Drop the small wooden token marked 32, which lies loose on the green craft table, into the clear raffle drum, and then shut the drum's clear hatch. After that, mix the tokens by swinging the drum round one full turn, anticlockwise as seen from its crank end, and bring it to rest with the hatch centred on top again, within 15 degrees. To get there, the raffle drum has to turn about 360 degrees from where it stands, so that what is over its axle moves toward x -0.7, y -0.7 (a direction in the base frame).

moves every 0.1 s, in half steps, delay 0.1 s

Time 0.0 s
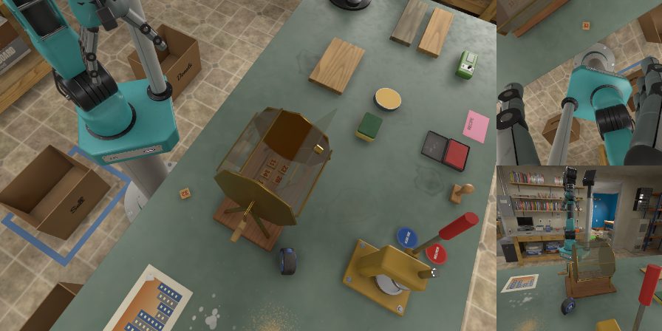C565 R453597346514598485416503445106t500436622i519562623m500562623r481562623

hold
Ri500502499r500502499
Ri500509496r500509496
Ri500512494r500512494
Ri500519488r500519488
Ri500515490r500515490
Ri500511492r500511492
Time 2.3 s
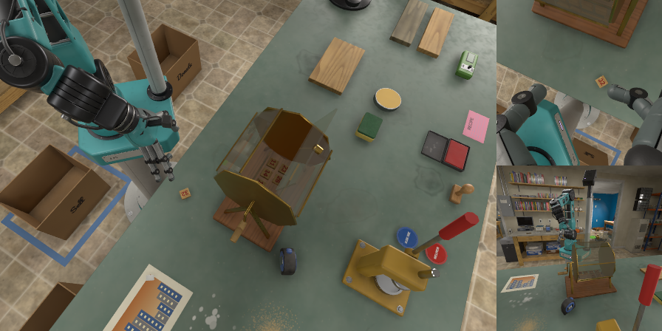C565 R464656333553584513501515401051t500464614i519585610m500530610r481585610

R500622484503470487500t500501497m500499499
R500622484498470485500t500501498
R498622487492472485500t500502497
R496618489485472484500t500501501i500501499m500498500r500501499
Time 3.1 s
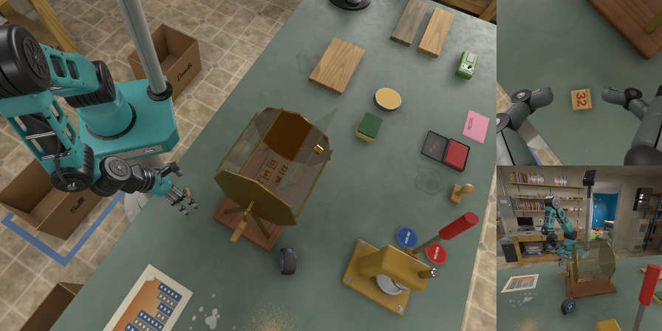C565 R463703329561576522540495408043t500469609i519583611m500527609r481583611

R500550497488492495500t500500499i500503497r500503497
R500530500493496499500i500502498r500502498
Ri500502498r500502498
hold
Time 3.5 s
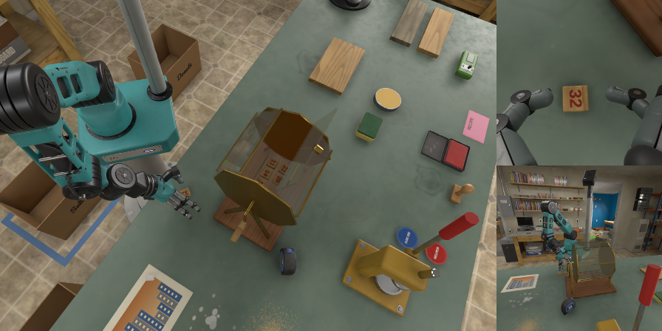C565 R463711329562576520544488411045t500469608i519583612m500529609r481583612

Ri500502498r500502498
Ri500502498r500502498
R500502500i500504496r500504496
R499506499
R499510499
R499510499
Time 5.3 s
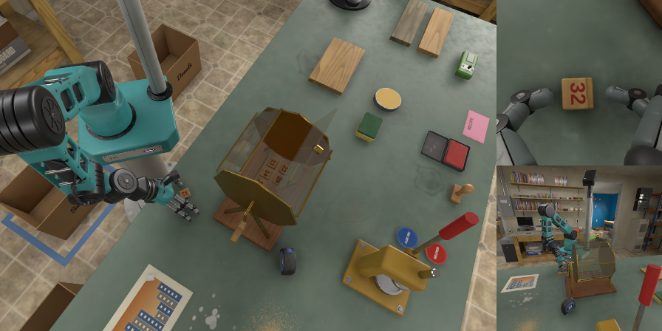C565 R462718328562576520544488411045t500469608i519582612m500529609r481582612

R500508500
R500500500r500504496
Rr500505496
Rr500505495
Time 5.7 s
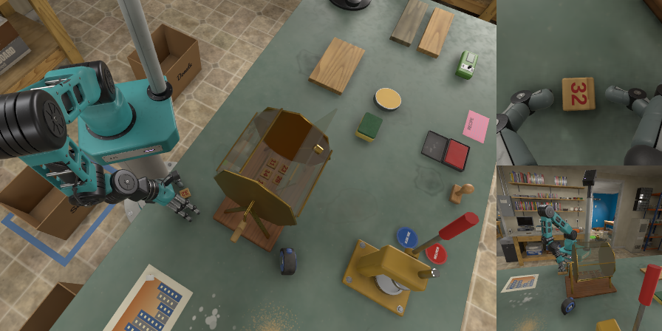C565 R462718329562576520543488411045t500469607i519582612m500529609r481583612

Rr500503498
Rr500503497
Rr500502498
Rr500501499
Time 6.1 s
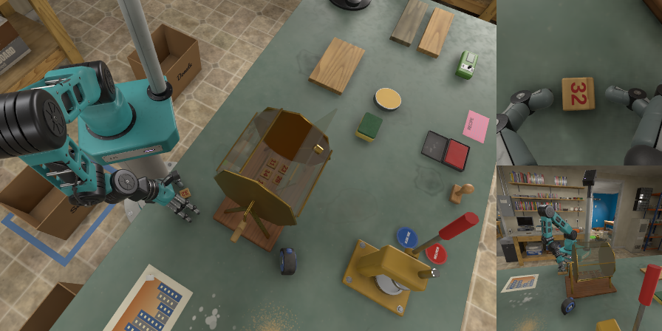C565 R462718329562576520544488411045t500469607i519582612m500529609r481586609

hold
Rt500503500m500498500
Rt500506500m500495500
hold
Rt500505500m500495500
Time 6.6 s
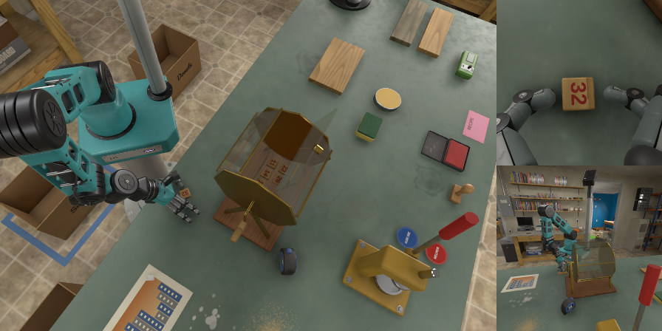C565 R462718329562576520544488411038t500473608i519582612m500526609r481586608

Rm500495500
Rm500495500
Rt500502500m500495500
Rt500503500m500495500
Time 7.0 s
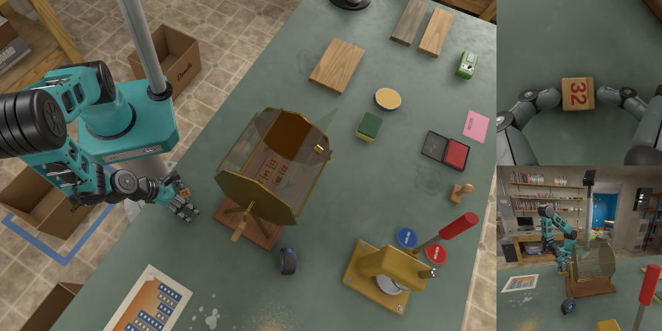C565 R462718329562576520543488411030t500476608i519582612m500521609r481586608

Rt500503500m500495500
Rt500504500m500495500
Rt500499500m500499500
Rt500501499i500503497m500496498r500498502
R500502500t500503498i500501500m500493496r500495504
Rt500504497i500497502m500492496r500495504
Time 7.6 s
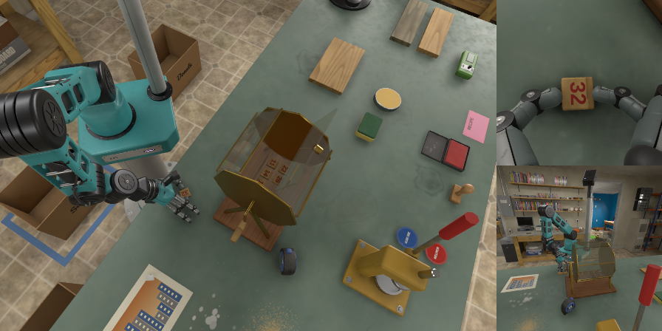C565 R462718329562576520543488411025t500477608i519582612m500517609r481586609

R500500500t500506498i500496503m500491497r500495504
R500494500i500495504r500495504
R500486500t500504499i500494504m500493498r500495504
R500478500m500494497r500495504
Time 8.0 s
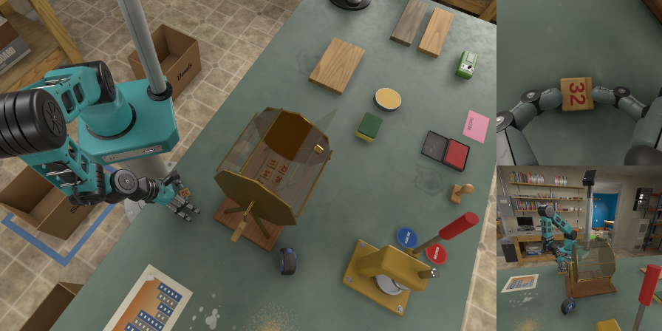C565 R462717328562576520543488411024t500478608i519578615m500517610r481580614

R500470500t500502499i500499501m500495497r500495503
R500458500i500499500r500498501
R500458500i500500499r500501499
R500474500i500501499r500499500
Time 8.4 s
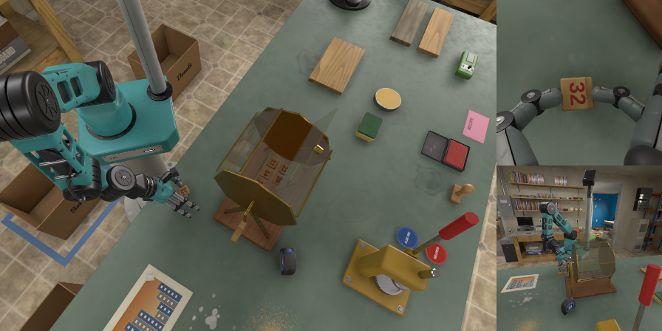C565 R462710328562576520544488411025t500477608i519574618m500517610r481575617

R500492500t500503499i500500499
hold
hold
R504480498497500500500
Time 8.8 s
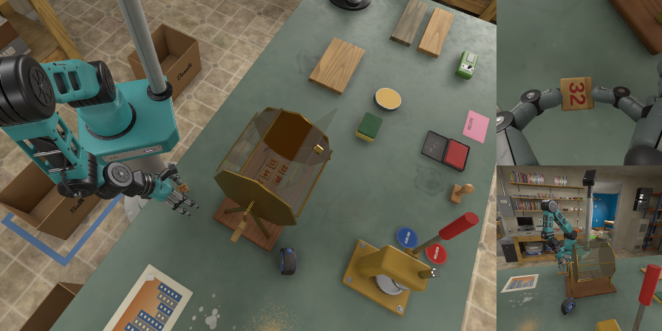C565 R462708328562576520543488411025t500477608i519573617m500517610r481574617

R510456495494502500500
R518432492490506502500
R525416490488510505500
R531404492482514505500
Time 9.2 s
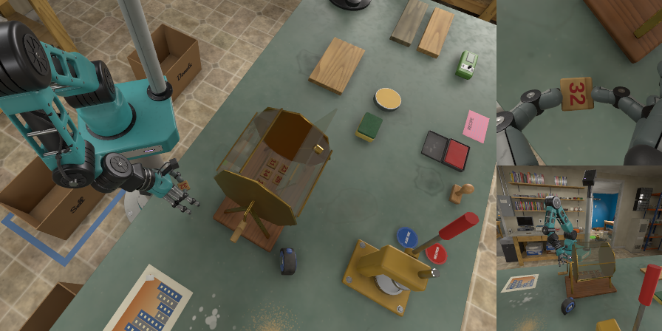C565 R465695327561578512540483410025t500477608i519573617m500517609r481574617

R538398496479518503500
R540398500482520500500
R541398505483520495500
R543398506484520494500
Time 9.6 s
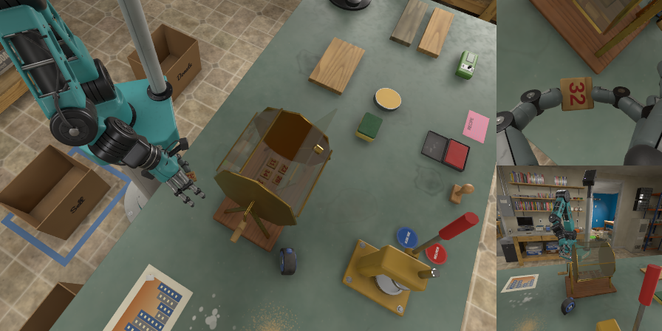C565 R473674326561579493528471408025t500477608i519573617m500517609r481574617

R547398507485520492500
R553402507492522491500
R558408506496524489500
R568416501499526489500
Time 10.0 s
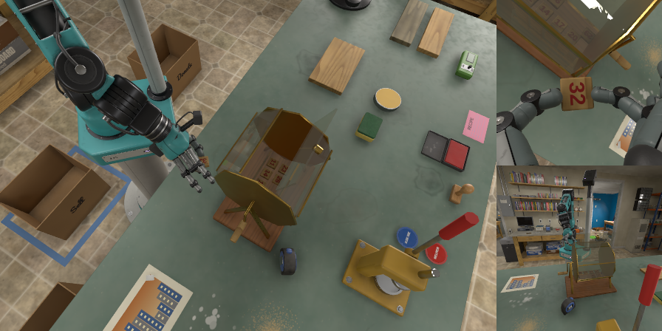C565 R484653327563574478511463408025t500477608i519573617m500517609r481574617

R578424499502526489500
R588438500506526490500
R597450503511526491500
R601468504514526491500
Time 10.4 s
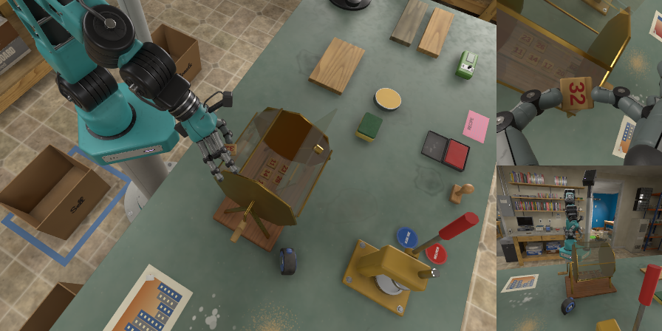C565 R503640326563571469491467406025t500477608i519573617m500517609r481574617

R598482507514524491500
R587496510511520491500
R571508510508514494500
R551518505505508497500
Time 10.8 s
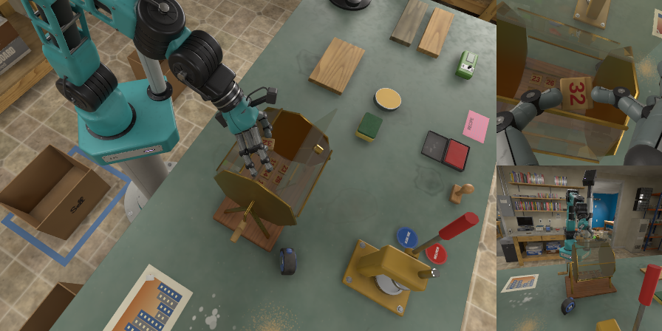C565 R521638328562571465475476406025t500477608i519573617m500517609r481574617

R531522501503504497500
R513514501
R504504501501502499500
hold
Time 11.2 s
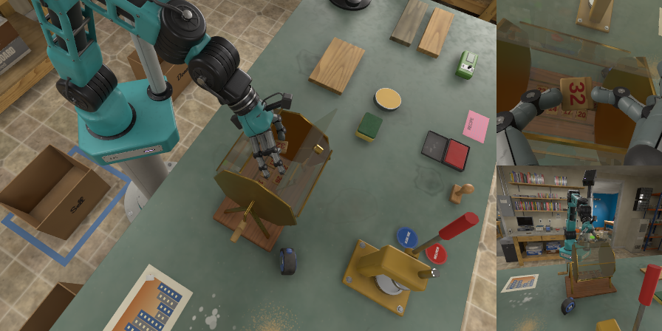C565 R525641328562570465472478406025t500477608i519573617m500517609r481574617

R500500500500500500500
Rt500502500m500496498
Rt500501500m500499499
Rt500499500m500501500
hold
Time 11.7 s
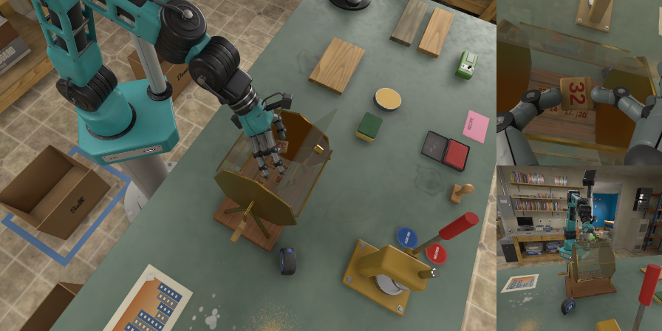C565 R525641328562570465472478406025t500477608i519573617m500517609r481574617

Rt500498500m500501500
Rm500501500
Rt500497500i500506497m500505500r500506496
Rt500499500i500509495r500508495
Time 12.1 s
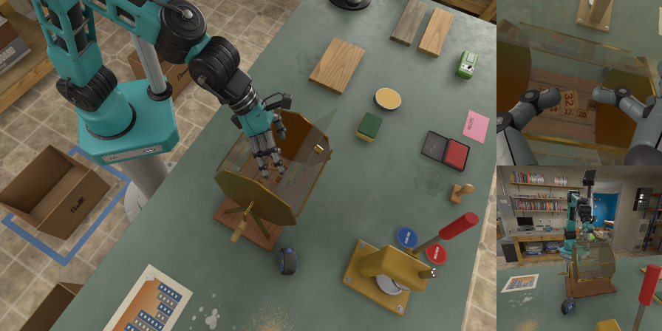C565 R525641328562570465472478406028t500476608i519574617m500519610r481574617

Ri500509494r500508494
Ri500506495r500507495
Rt500501500i500503497r500505496
Rr500504497
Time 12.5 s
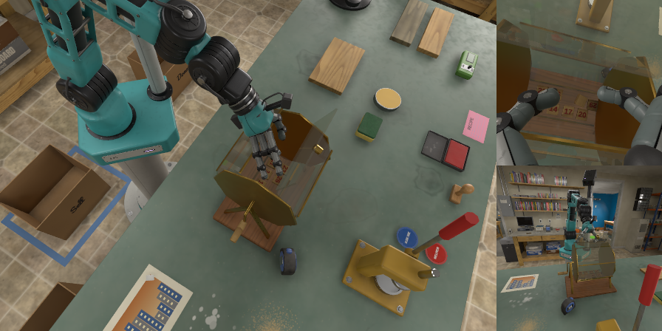C565 R525641328562570465472478406033t500475608i519582612m500523610r481584611

Ri500506495
hold
Ri500503497
R500498500497498500500t500498500i500502498m500502499
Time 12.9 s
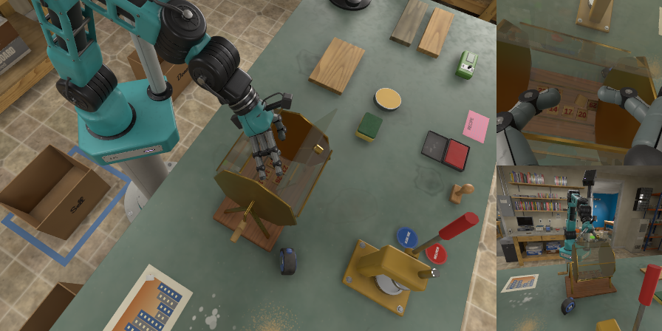C565 R525641328562570465472478406032t500476608i519585609m500523610r481586608

R501488496483494504500t500495500m500505499
R502474491466488508500t500492501m500508501
R503462484453480514500m500507501
R504456477445470520500
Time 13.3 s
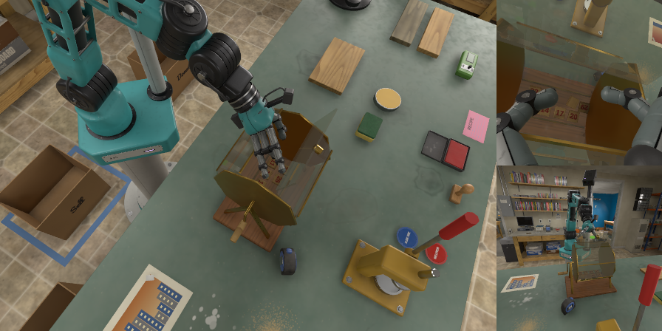C565 R526637327562567458480462410042t500471608i519585610m500528610r481586608

R511456467448458529500
R517460462460450536500
R520468462469444542500
R522476466473440543500
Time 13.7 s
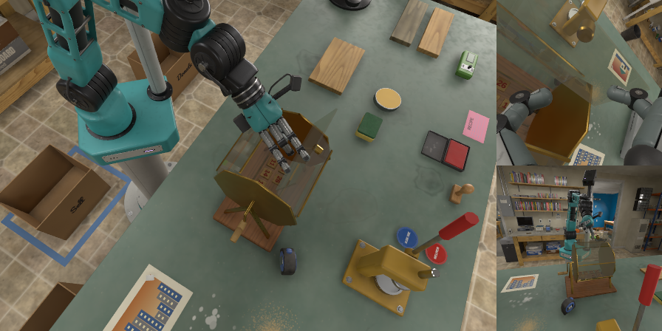C565 R528628320561566456519434428048t500468609i519585610m500531610r481586608

R521484468474440541500
R521494470474446536500
R523510475482462524500
R524524481489480512500
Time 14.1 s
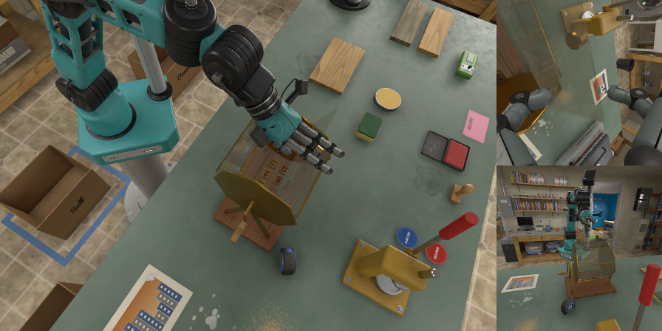C565 R533626313557575467562434457049t500468609i519585610m500531610r481586608

R515532489496492504500
R504528498499498501500t500501499i500501499m500498499
R500518500t500504499m500495499
R499506501
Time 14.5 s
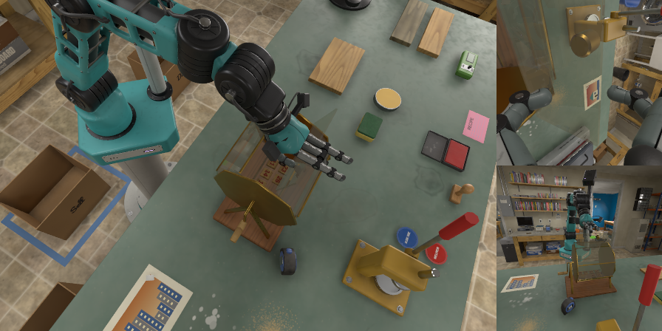C565 R535632311556577468567436462047t500468608i519585610m500530609r481586608

Ri500502498m500495500
Rt500506500m500495500
Rm500495500
Rm500495500
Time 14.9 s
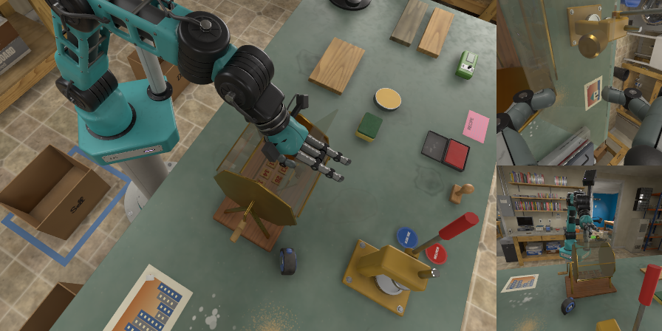C565 R535632311556577468567436462037t500473608i519584611m500524609r481586608

Rt500503500m500495500
Rt500503500m500495500
Rt500503500m500495500
Rt500504499m500495500
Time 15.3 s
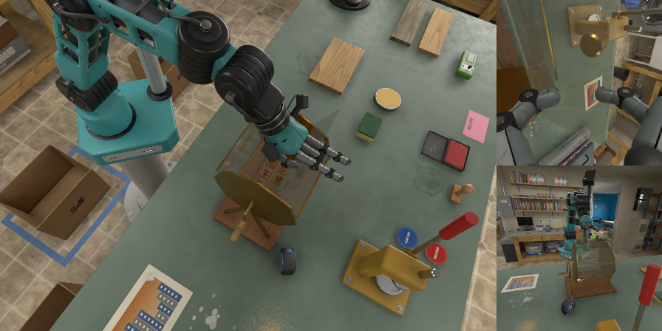C565 R535632312556577468567436462028t500476608i519584611m500519609r481586608

Rt500504499m500495500
Rt500504500m500495500
Rt500504500m500495500
Rt500504500m500494499
Rt500505500m500493499
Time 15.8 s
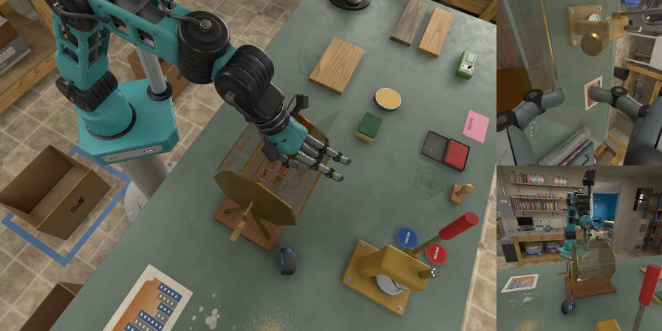C565 R535632312556577468567436462019t500481608i519584611m500514611r481586608

Rm500493498
Rt500505500m500492498
Rt500505499m500491497
Rt500505499m500491497
Rt500505499m500490497
hold
Rt500504500m500495496
Rt500504500
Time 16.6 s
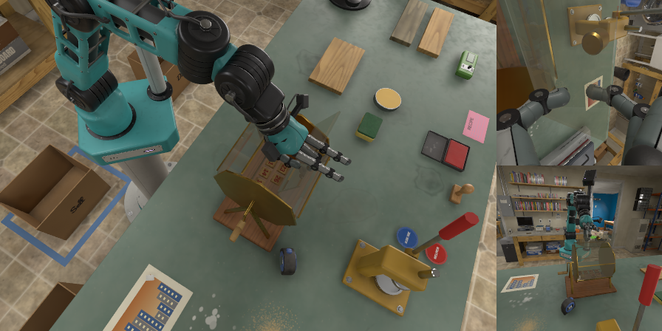C565 R535632312556577468567436462013t500484608i519584610m500513613r481586608

Rt500505500
hold
hold
Rt500505499m500494496
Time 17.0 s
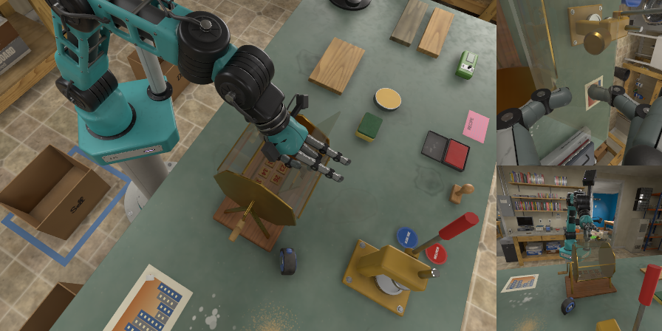C565 R535632312556577468567436462013t500486608i519584610m500514613r481586608

hold
hold
Rm500494496
Rt500504500
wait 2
Rm500494496
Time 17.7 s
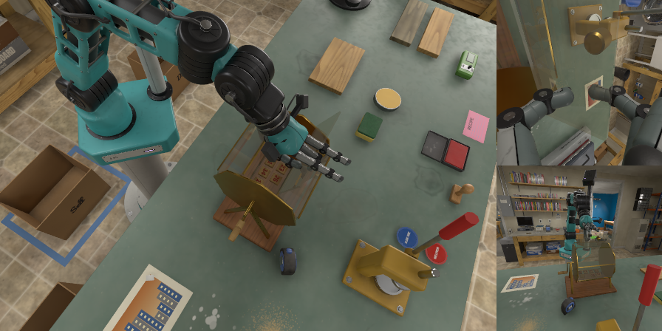C565 R535632312556577468567436462012t500488608i519585610m500515613r481586608

hold
Rt500504499
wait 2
Rt500502500
Rt500501499i500501499m500490494
Rt500504497i500498501m500486491r500497503
Rt500506496i500495504m500483489r500494505
Ri500494504m500485490r500494505
Rt500505498i500496503r500494504
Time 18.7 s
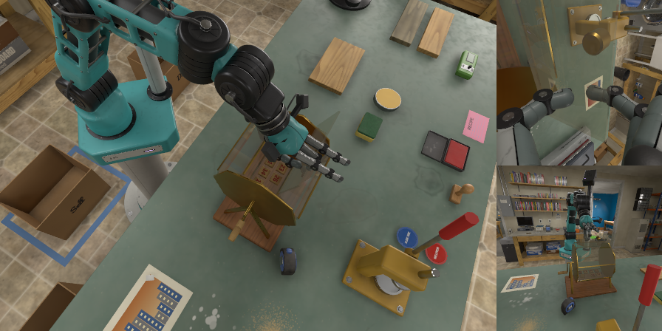C565 R535632312556577468567436462008t500488606i519580614m500511612r481583612

Ri500498502r500495504
Rt500504500i500499500r500494504
R500500500
R495498503501500501500i500499501r500495503
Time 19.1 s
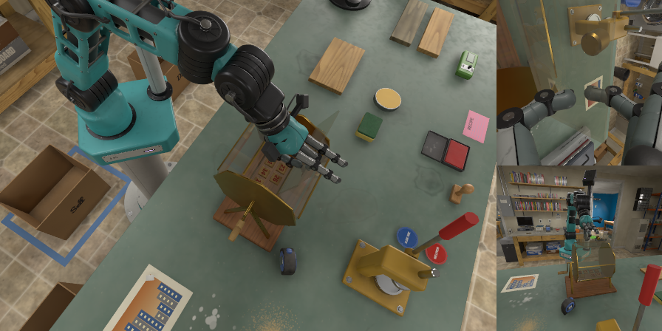C565 R535632312556577468567436462007t500489605i519574618m500511612r481576617

R486498507t500503500i500495503r500495503
R478498513502500504500
R473500516503500508500i500498501r500496502
R468504518505500510500t500504499i500499500m500490493
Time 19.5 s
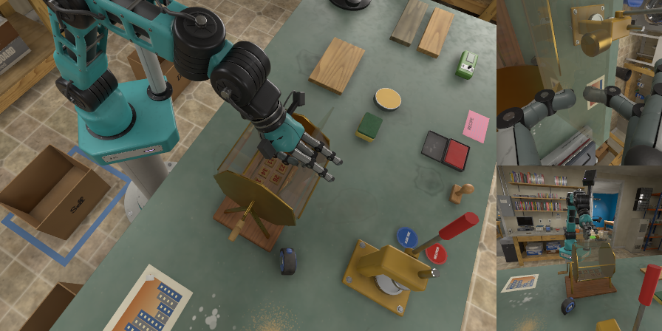C565 R532632314554579469568438461005t500489606i519570620m500509610r481571620

R464508519506500508500
R464512519506500508500t500506498i500498501m500492497r500498501
R467514519505500510500i500497502m500494498r500497501
R473518516505500510500t500506497i500496502
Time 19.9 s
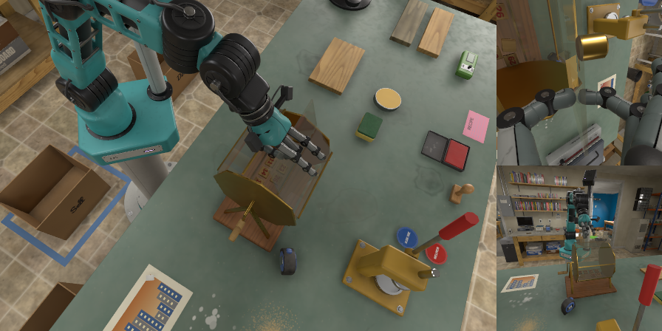C565 R524633318548583473572444459000t500490607i519569620m500505607r481568621

R478518513505500507500t500507496i500498501m500494498r500498501
R484516510503500505500
R489512506502500504500t500506496m500495498
R495508503t500502498m500498499
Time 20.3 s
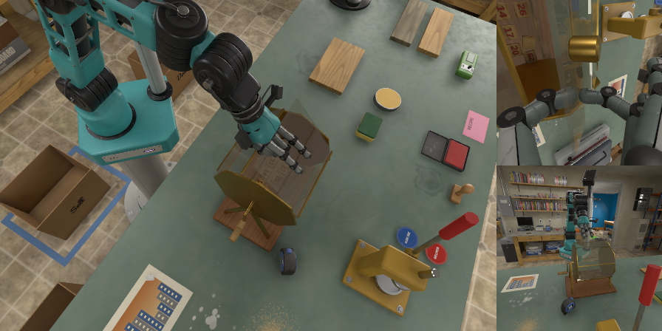C565 R520637320545586475575449458002t500490608i519567622m500506608r481566622

R497504500t500500499m500499500
R500502500501500501500t500499499m500500501
hold
Rt500499499m500501500
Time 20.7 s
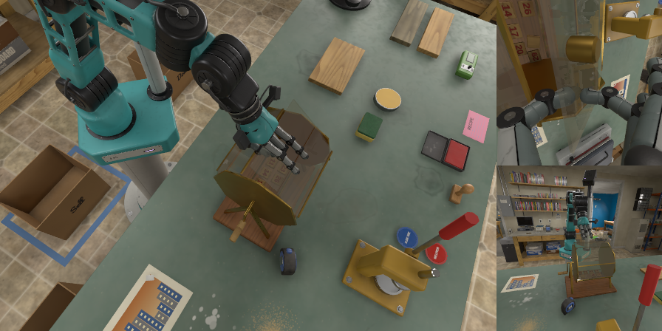C565 R520637321544586475575450457004t500488608i519567622m500507608r481566622

Rt500497499m500503499
Rt500493500i500507496m500508500r500507496
Rt500490500i500511493m500511501r500512493
Rt500489500i500511493m500513501r500516490
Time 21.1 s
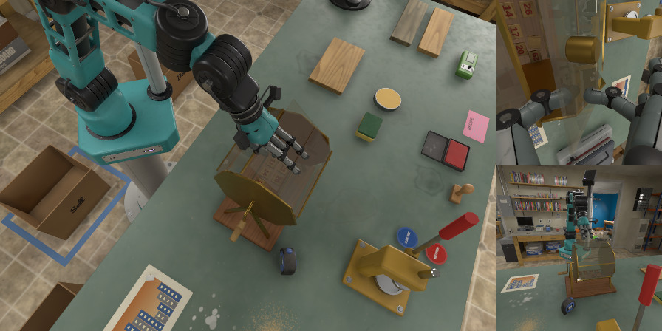C565 R520637321544587476575450457016t500483608i519572619m500514608r481571619

Rt500489500i500511492m500512501r500513492
Rt500488500i500510493m500512500r500509493
Rt500490501i500507495m500510501r500505496
Rt500493502i500504497r500503497
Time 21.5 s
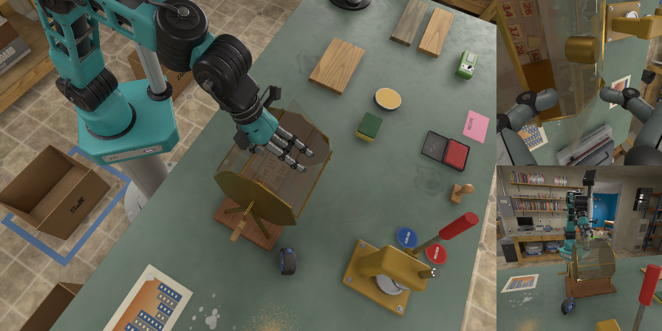C565 R520637321544587475575450457042t500471608i519585610m500528609r481583611

hold
Rt500499500i500501499
Rr500503497
hold
hold
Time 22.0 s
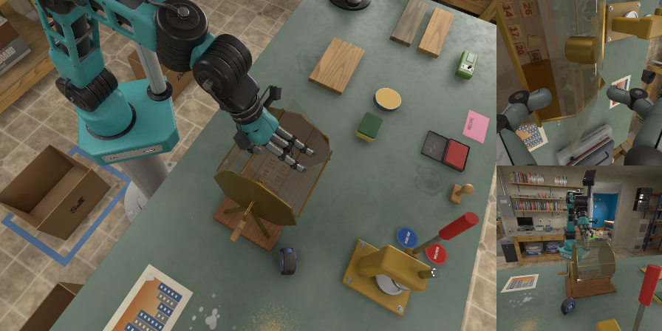C565 R520637321544587475575450457048t500468608i519585609m500531610r481584611

R489498504505500510500
R478498507510498519500
R472500510513498522500
R474500509513500522500
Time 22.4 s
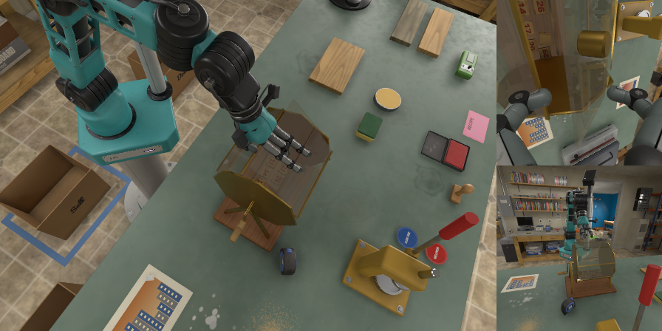C565 R516637322535592481580461455048t500468608i519585610m500531610r481584611

R479504508508500515500
R488510508505500510500
R489512506503500505500
R490514505503500505500
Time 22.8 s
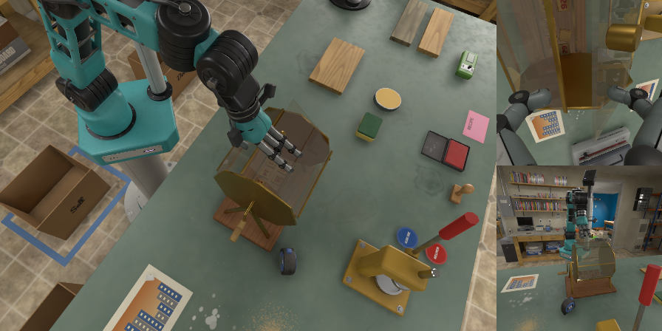C565 R512639324527595485583469453049t500468608i519585610m500531610r481584611

R489514506503500505500
R492516506503500505500
R493514505503500505500
R495514503
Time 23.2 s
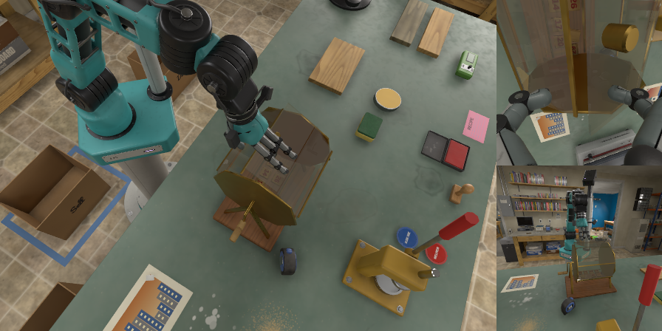C565 R510642325523596487584474453049t500468608i519585610m500532610r481584611

R496512502502500504500
R496508502
R499506501501500501500
R499504501501500501500
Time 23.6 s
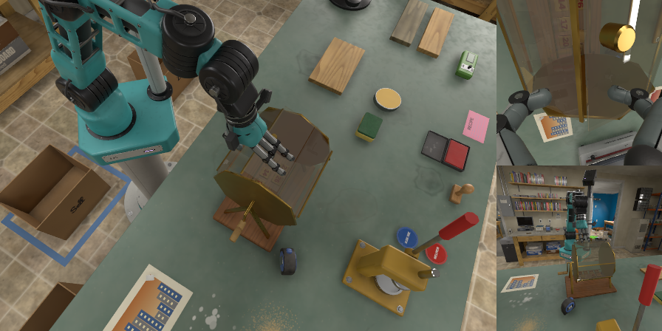C565 R509644325521597488585476453049t500468608i519585610m500532610r481584611

R499506499
R497506500
R499504501501500501500
R499504501
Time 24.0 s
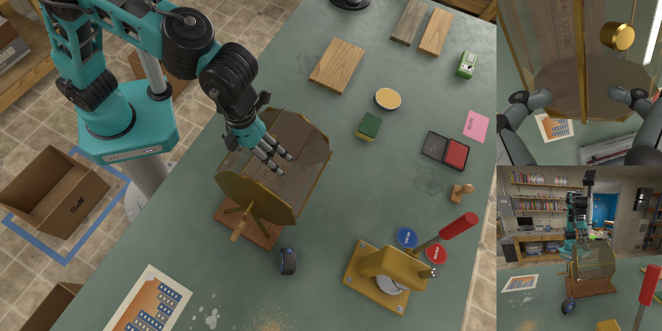C565 R509645325520597489585477452049t500468608i519585610m500531610r481584611

R500504500500500503500
R500504500
R500504500
R497504500501500501500
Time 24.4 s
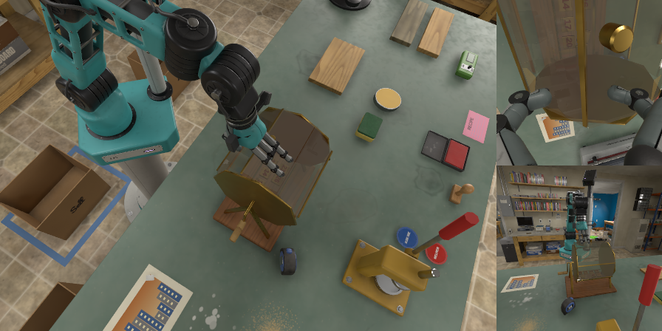C565 R509646325519598489585478452049t500468608i519585610m500531610r481584611

R499504501
R500504500
R500504500
R500506500
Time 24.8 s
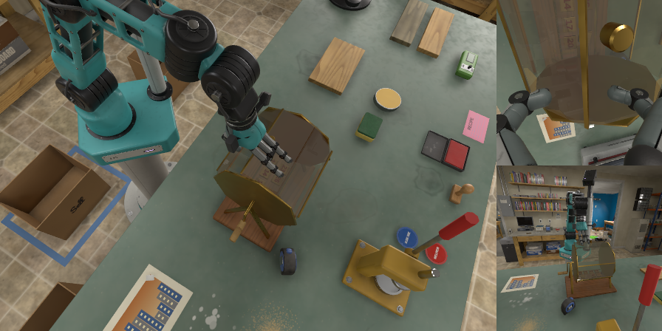C565 R509646326519598490585479452049t500468608i519585610m500531609r481584611

hold
hold
hold
R489494488505514494500t500503499m500496500r500503498
R480484474510530485500t500504499m500494500
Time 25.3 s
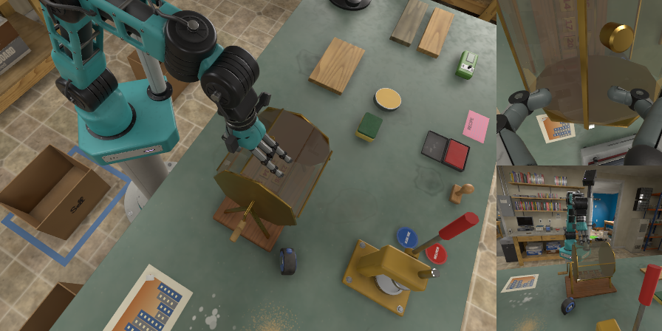C565 R508646325520597490583478449048t500468608i519585610m500531609r481584610

R468482458516546476500t500504500m500495500
R459490453524558470500t500503500m500499500
R449496452533566465500t500505499i500500499m500496498r500499501
R445502457539568465500t500501500i500501499m500499500r500501500
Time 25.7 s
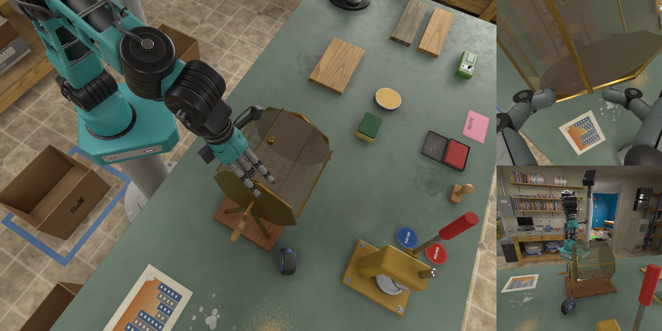C565 R500644316537593494551475417039t500472608i519585610m500526609r481586609

R445508459543568469500t500502499i500501499m500495499r500499501
R450514463548568473500t500500501m500501501r500500499
R455522463551566476500i500503497
R464528463551566478500r500502498
